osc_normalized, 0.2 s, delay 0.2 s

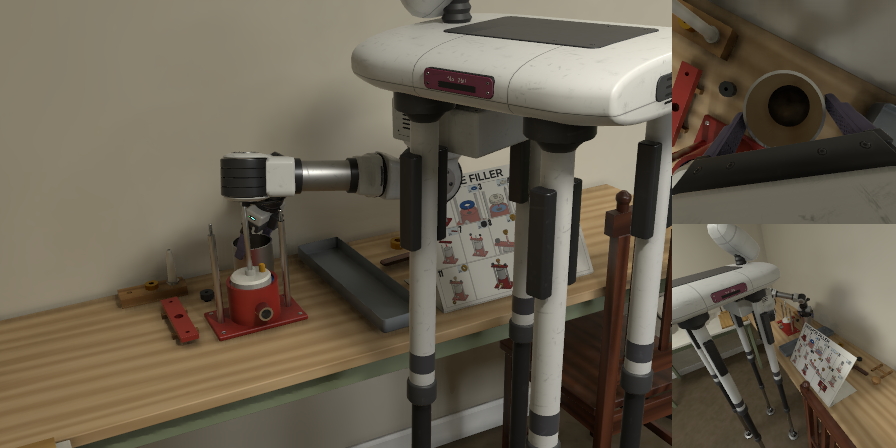R 730 99 107, 38 16 -91, 37 -93 -1, 108. Base. Camera -789 1124 894, 70 -60 -38, -66 -75 -5

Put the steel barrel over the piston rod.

[0.000, 0.000, 0.000, 0.000, 0.000, -0.007, -0.96, 0.000, 0.000, 0.000]
